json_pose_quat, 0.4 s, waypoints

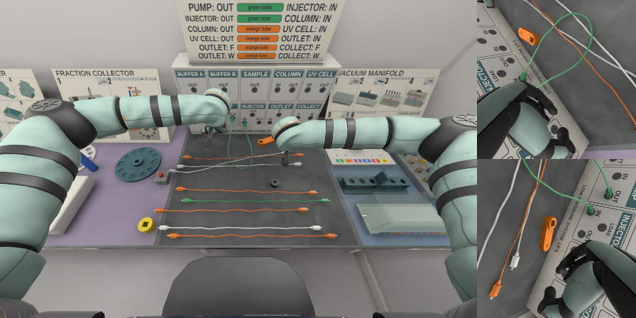R 555 -190 957, 33 -70 -64, 76 59 -26, 13, tips 14 21 90, 14 58 92, 5 37 62. L 566 107 985, 33 67 -66, -51 72 47, 13, tips 14 -21 91, 14 -57 91, 6 -36 62. Base. Head 0 46. Camera 126 0 1388, 62 0 -79, 0 -100 0
{"right": {"position": [0.555, -0.190, 0.957], "rotation": [0.316, 0.347, 0.835, -0.287], "gripper": 0.013, "thumb": [0.014, 0.021, 0.090], "index": [0.014, 0.058, 0.092], "middle": [0.005, 0.037, 0.062]}, "left": {"position": [0.566, 0.107, 0.985], "rotation": [0.254, -0.195, 0.891, 0.322], "gripper": 0.013, "thumb": [0.014, -0.021, 0.091], "index": [0.014, -0.057, 0.091], "middle": [0.006, -0.036, 0.062]}, "base": [0.000, 0.000, 0.000], "head": [0.001, 0.802]}

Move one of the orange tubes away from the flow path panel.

{"right": {"position": [0.559, -0.230, 0.928], "rotation": [0.277, 0.495, 0.766, -0.303], "index": [0.014, 0.057, 0.092], "middle": [0.005, 0.037, 0.063]}, "left": {"position": [0.552, 0.160, 0.950], "rotation": [0.247, -0.415, 0.800, 0.355], "index": [0.014, -0.057, 0.092], "middle": [0.006, -0.037, 0.062]}}
